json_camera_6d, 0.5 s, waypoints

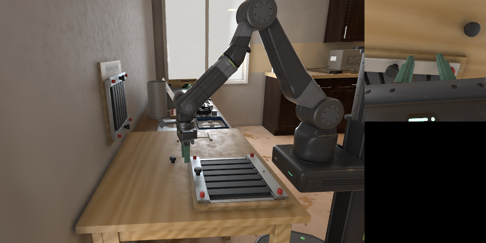R 14 140 909, 3 96 29, -19 -28 94, 41. Base. Camera 464, -3 -96 -29
{"arm": {"position": [0.014, 0.140, 0.909], "rotation": [-0.982, 0.081, -0.170, -0.186, -0.279, 0.942], "gripper": 0.041}, "base": [0.000, 0.000, 0.000]}

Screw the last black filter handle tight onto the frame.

{"arm": {"position": [-0.022, 0.134, 0.965], "rotation": [-0.614, 0.246, -0.750, -0.789, -0.159, 0.594], "gripper": 0.041}, "base": [0.000, 0.000, 0.000]}
